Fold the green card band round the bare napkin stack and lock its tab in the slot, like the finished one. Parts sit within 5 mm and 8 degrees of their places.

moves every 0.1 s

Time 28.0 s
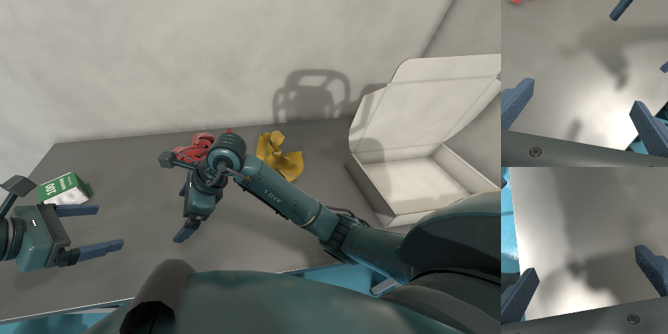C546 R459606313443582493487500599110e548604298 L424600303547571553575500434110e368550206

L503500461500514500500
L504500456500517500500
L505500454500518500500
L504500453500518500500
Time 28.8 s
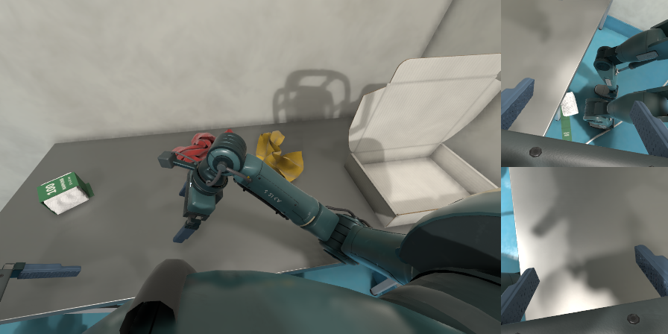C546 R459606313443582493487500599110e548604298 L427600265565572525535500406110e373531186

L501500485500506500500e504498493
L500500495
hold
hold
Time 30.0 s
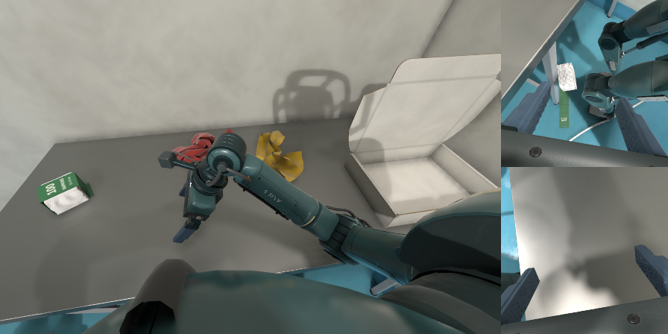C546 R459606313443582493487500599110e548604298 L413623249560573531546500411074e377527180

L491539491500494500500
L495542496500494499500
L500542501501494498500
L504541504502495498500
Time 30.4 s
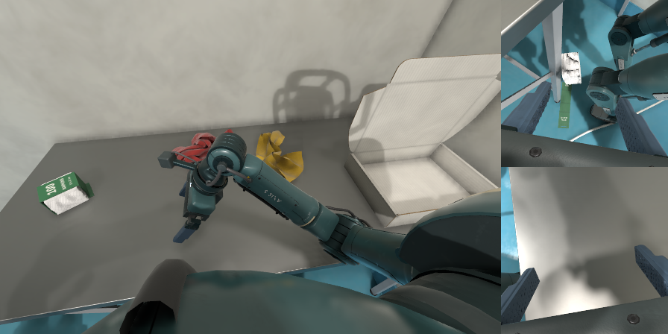C546 R459606313443582493487500599110e548604298 L412640248559571537553500415074e373536186

L506542506502495498500
L506543506501495498500
L506542506501495498500
L506540506502495498500
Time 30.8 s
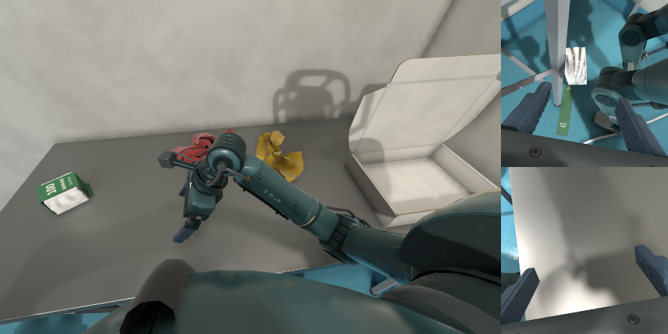C546 R459606313443582493487500599110e548604298 L414656250559569542559499419074e369550197

L505534505502496499500
L503526504501497499500
L502514503
L501504501500499500500
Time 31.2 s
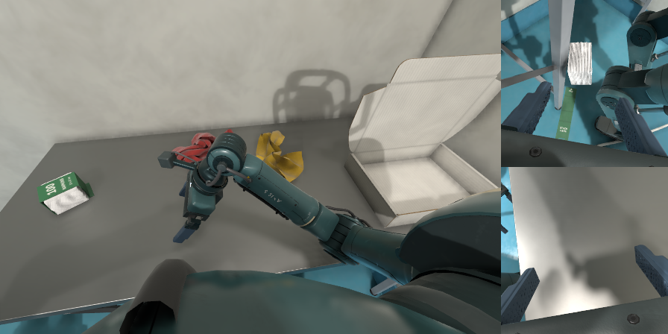C546 R459606313443582493487500599110e548604298 L416667252559567546562500422074e371561202

hold
hold
L500503501498495499536
L500507502496491499500
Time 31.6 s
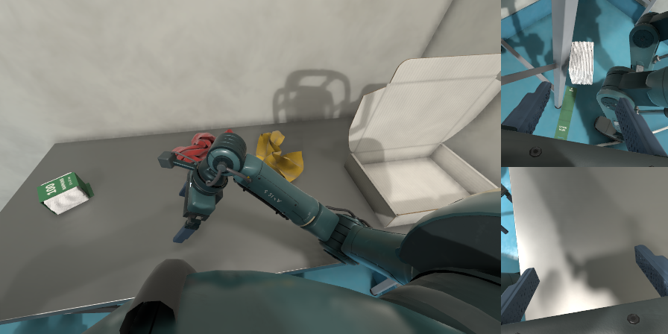C546 R459607313443582493487500599110e548604298 L416668252557567547566498425079e371561202

L500509502494488499500e504508493
L500510501493486498500e505509490
L500511501493485498500e505510491
L500511502493485498500e505509491
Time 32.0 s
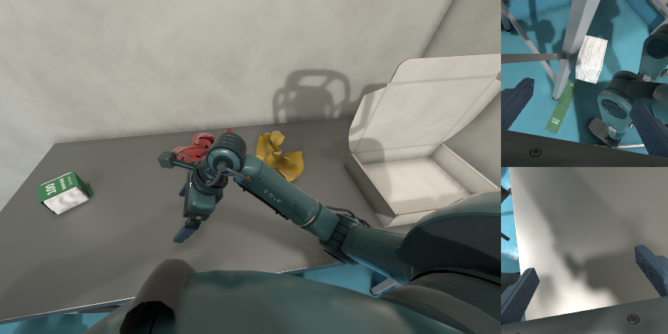C546 R459606313443582493487500599110e548604298 L416672253548571551579489440110e372564199

L501511502493485498500e506510490
L500511502493485499500e508511488
L500511502493485499500e509512487
L500512501493485498500e510513486
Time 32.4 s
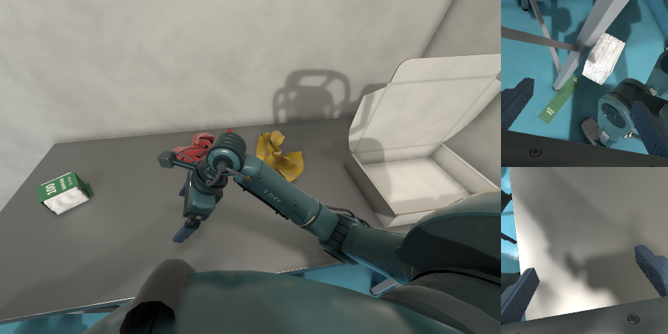C546 R459606313443582493487500599110e548604298 L416677254539575553590481461110e376569194

L500512501493485498500e512514485
L500511501493485498500e514514483
L501511501493485498500
L500512501493485498500
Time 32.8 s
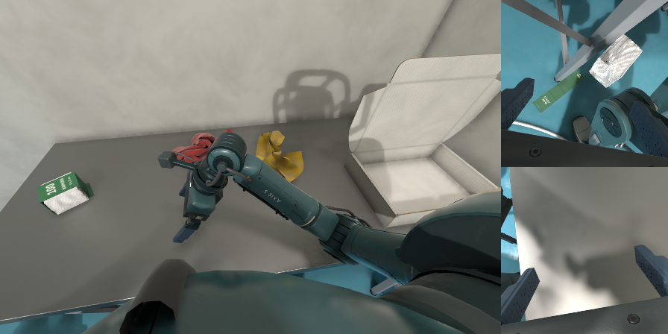C546 R459606313443582493487500599110e548604298 L416682254529580553596475484110e381575188

L500511501493485498500
L500511501493485499500e517515487
L500511501493485499500e518516489
L500511501493485499500e518516490
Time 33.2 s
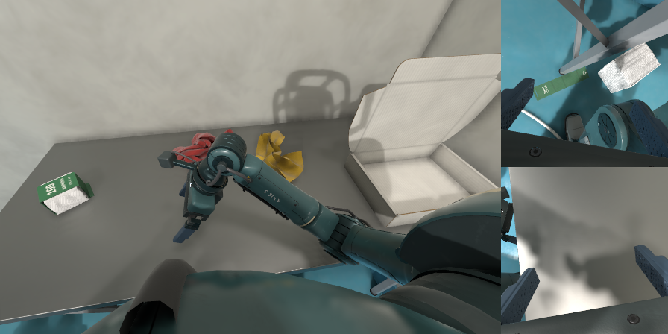C546 R459606313443582493487500599110e548604298 L416687254520584550596473508110e388582182

L500512500493485498500e520516490
L500511500493485498500e521517491
L501511500492485498500
L501511501493485498500
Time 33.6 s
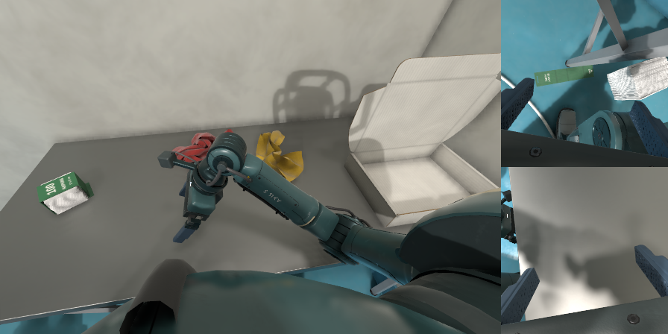C546 R459606313443582493487500599110e548604298 L416692254512589544590472533110e397588179

L501511500493485498500
L502511500493486498500
L505511505494487499500
L509511510495489499500
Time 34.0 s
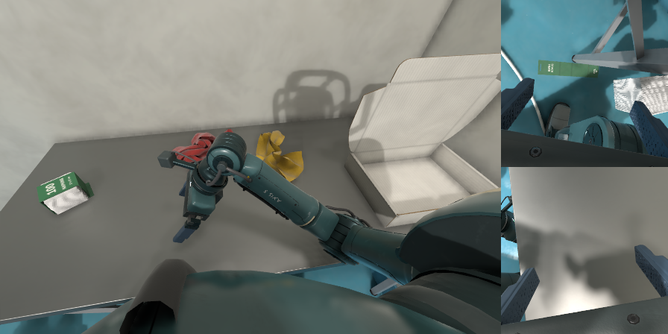C546 R459606313443582493487500599110e548604298 L418697255506593537581473553110e405595179

L513508514497493499500
L516505516498497500500
L517504517e518514509
L516503517
